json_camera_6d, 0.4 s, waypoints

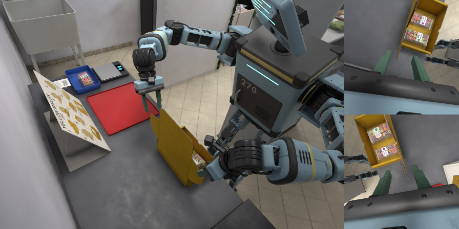R -81 -32 898, 13 90 41, -87 30 -40, 50. L 117 182 714, -36 37 86, 75 -43 50, 49. Base. Camera 1734, 9 -69 -72
{"right": {"position": [-0.081, -0.032, 0.898], "rotation": [0.479, 0.303, -0.824, -0.868, 0.300, -0.395], "gripper": 0.050}, "left": {"position": [0.117, 0.182, 0.714], "rotation": [-0.550, -0.826, 0.125, 0.753, -0.425, 0.502], "gripper": 0.049}, "base": [0.000, 0.000, 0.000]}

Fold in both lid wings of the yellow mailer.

{"right": {"position": [-0.077, 0.016, 0.920], "rotation": [0.473, 0.304, -0.827, -0.872, 0.294, -0.390], "gripper": 0.000}, "left": {"position": [0.097, 0.207, 0.759], "rotation": [-0.551, -0.825, 0.126, 0.753, -0.427, 0.500], "gripper": 0.009}, "base": [0.000, 0.000, 0.000]}
